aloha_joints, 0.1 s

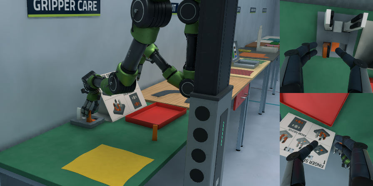R joints -1 -10 141 -41 -95 -127, 421 -299 296, 25 -9 -96, -40 90 -18, 44, tips 0 -31 146, 12 30 147, -12 30 146. L joints -29 27 60 30 -59 105, 616 -100 81, 24 5 -97, 2 -100 -4, 47, tips 0 32 145, 12 -32 147, -12 -32 147. Torso joints 734. Base. Camera -474 1321 697, 46 -85 -26, -88 -48 4
[-0.498, 0.474, 1.039, 0.531, -1.035, 1.830, 0.37, 0.000, 0.032, 0.145, 0.012, -0.032, 0.147, -0.012, -0.032, 0.147, -0.021, -0.169, 2.469, -0.715, -1.659, -2.225, 0.35, 0.000, -0.031, 0.146, 0.012, 0.030, 0.147, -0.012, 0.030, 0.146, 0.734, 0.000, 0.000, 0.000]

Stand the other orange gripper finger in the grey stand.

[-0.498, 0.474, 1.039, 0.532, -1.035, 1.830, 0.40, 0.000, 0.034, 0.145, 0.012, -0.033, 0.146, -0.012, -0.033, 0.147, -0.021, -0.168, 2.468, -0.715, -1.659, -2.225, 0.35, 0.000, -0.031, 0.145, 0.012, 0.030, 0.146, -0.012, 0.030, 0.146, 0.734, 0.000, 0.000, 0.000]
